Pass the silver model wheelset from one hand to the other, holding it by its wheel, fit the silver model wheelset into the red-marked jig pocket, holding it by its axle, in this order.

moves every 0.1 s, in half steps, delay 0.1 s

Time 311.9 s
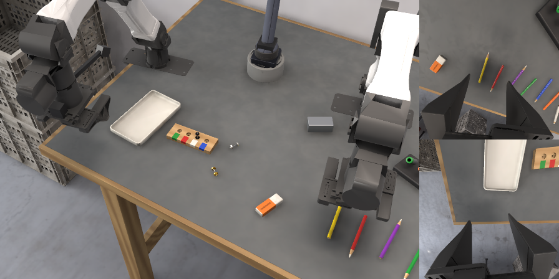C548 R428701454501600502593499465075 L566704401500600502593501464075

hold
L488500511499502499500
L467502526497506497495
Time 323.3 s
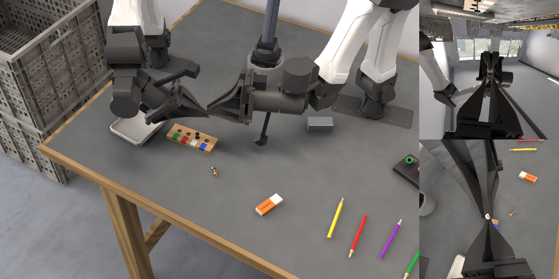C548 R495697450565575493491498400001 L493687452401490511491479403018

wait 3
R485504508497498505500 L514500498501500499512
R463516519496496511500 L527494492500500500500
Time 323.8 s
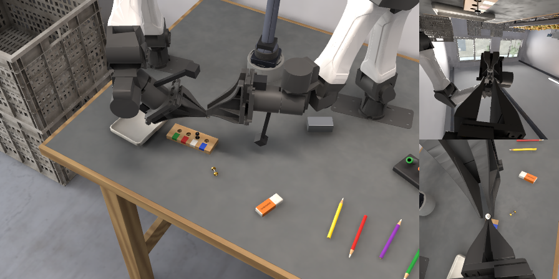C548 R494697450565576493491498400001 L493686452401490511491479403020

R450528534496494520500 L540488476499492501500
R442538540494492524500 L545482457496480504500
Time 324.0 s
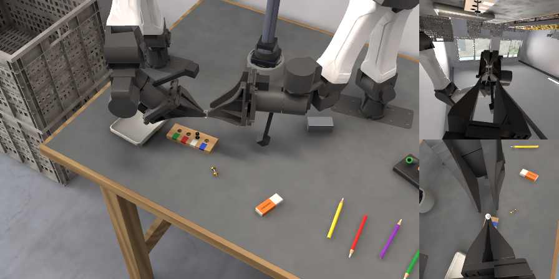C548 R490700453561579493494496400001 L497685449401489509493478403030

R445548541493492525500 L545480442496472504500
R453556534491492524500 L538480429495468507500
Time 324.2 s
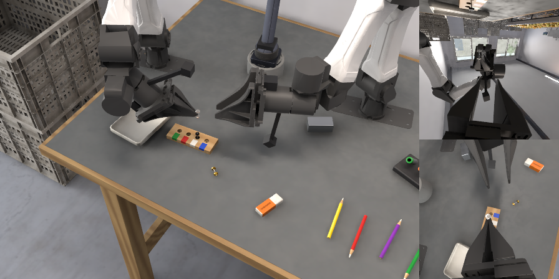C548 R484705457554584494497494400001 L501683444401488501502477403030

R466562525495494518500 L535480413495468507500
R479560516498496510500 L533478404495468507500
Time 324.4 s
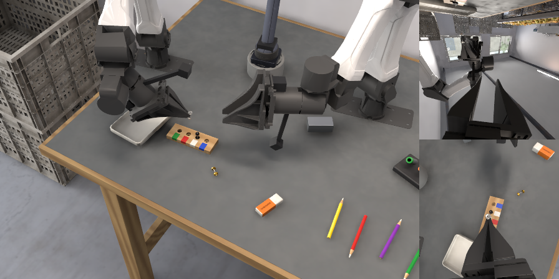C548 R481711459548587493500492400001 L504681436402486490513475404030

R490546509501498504500 L531476403497472505500
R494536505 L529472403495476507500
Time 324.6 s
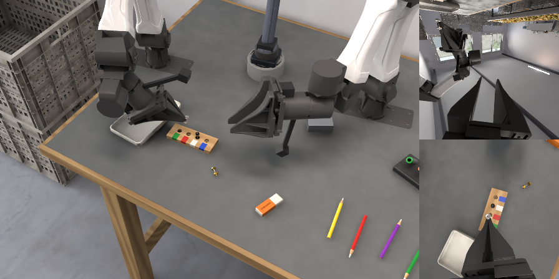C548 R480714460548588493501491400001 L507681429403485483520475405030

R496524504 L530474401495480507500
L530478401496480504500
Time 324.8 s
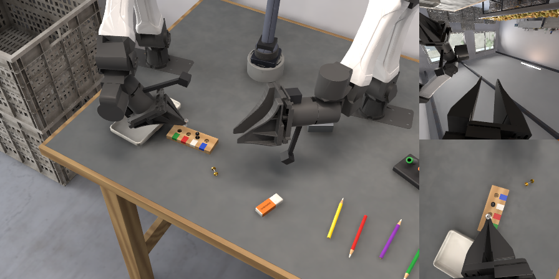C548 R480716460547588493501492400001 L510678420404483476528474408030

L527480412497484503500
L522482422497486503500
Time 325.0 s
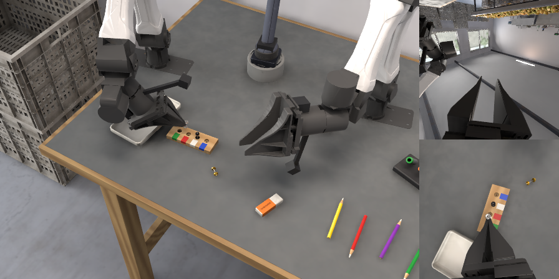C548 R480717460547588493501492400001 L513676411406481470534473410030

L516490440500490503500
L511496458501494501500
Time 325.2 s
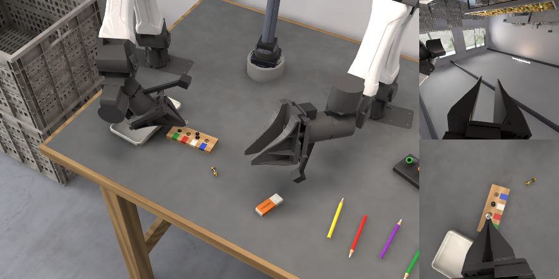C548 R480717460547588494501492400001 L515675403408480466539473412030

L506496476
hold
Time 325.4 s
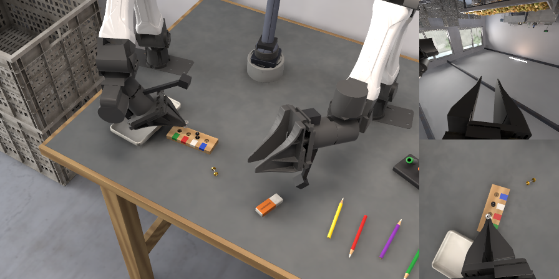C548 R480717460547588494501492400001 L516675401408480465539473412030

L499500493
hold
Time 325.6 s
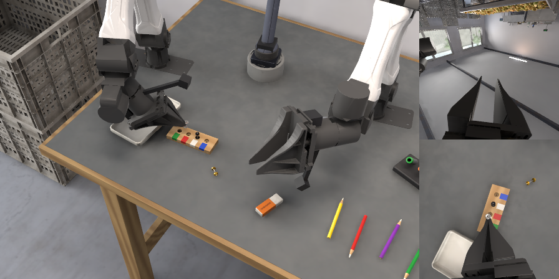C548 R480717460547588494501492400001 L516674401409479465540473412030

L499500496500500500500
R497512503
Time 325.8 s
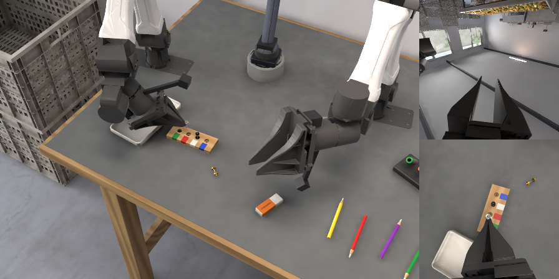C548 R480717460547588494501492400001 L516674401409480465540473412030

R500516503503502503500
R503520503
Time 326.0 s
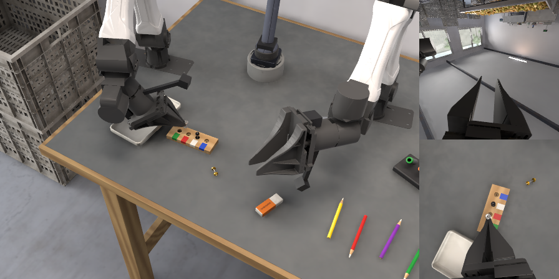C548 R480717460547588493501492400001 L516674401409480465540473412030

R504526502503504503500
R505526503503502503500
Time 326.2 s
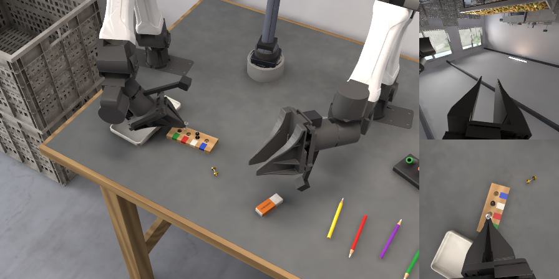C548 R480719460547588493500492400001 L516674401409480465540473412030

R505522503503500503500
R504516502
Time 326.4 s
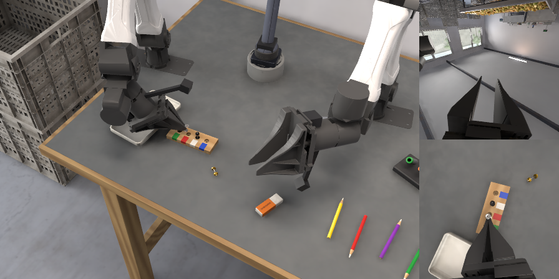C548 R481720460546589493500492400001 L516674401409480465540473412030

R504514504
hold
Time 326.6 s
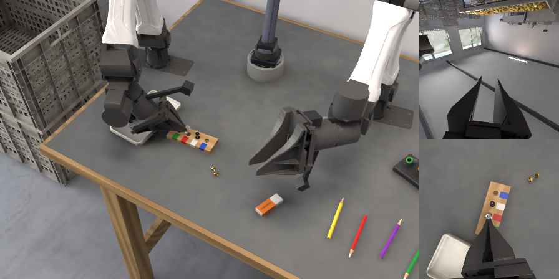C548 R481721460546589493500492400001 L516674401409480465540473412030

hold
hold
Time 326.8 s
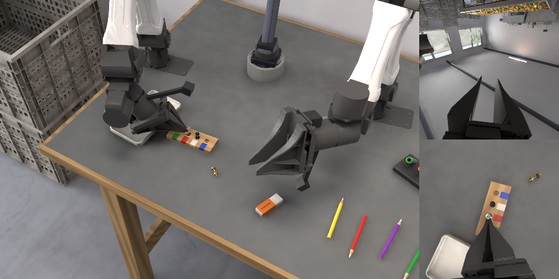C548 R481722460546589493500492400001 L516674401409480465540473412030

R503508500501500501500
R506508498499498501500
R506508500500498500500
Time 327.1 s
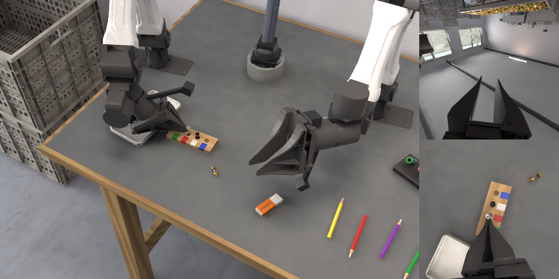C548 R482722460546589493500492400001 L516674401409480465540473412030

R503510503
hold
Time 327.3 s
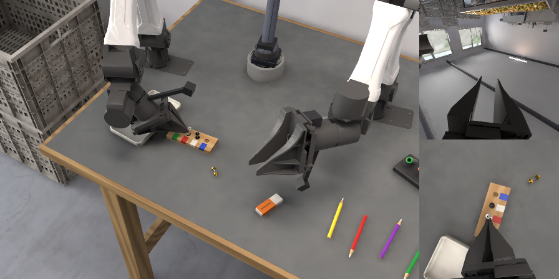C548 R482722460546589492500491400001 L516674401409480465540473412030

R503508503
hold
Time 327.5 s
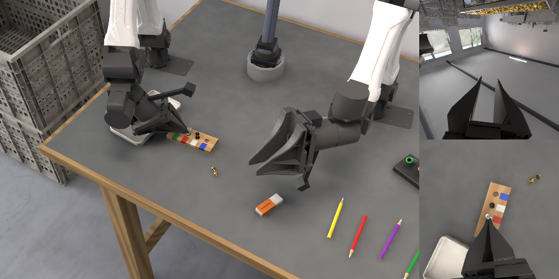C548 R482722459546589492500491400001 L516674401409480465540473412030

hold
R502508506503498500500
R502510506
R502512506
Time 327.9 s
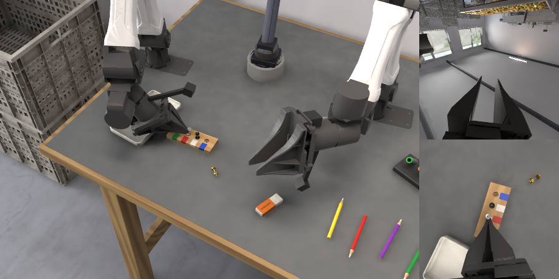C548 R482722460546589493501491400001 L516674401409480465540473412030

R502512506506500500500
hold
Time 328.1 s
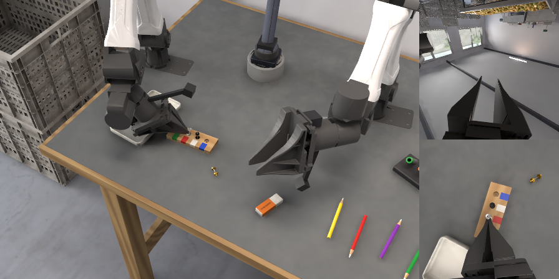C548 R482723460546589493501492400001 L516674401409480465540473412030

hold
R501506501501498501500
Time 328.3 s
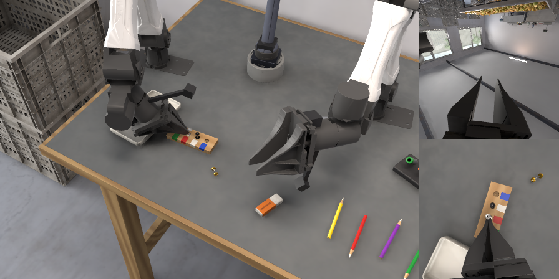C548 R482723460546589494501492400001 L516674401409480465540473412030

R501504501
hold
R501506501501498504500
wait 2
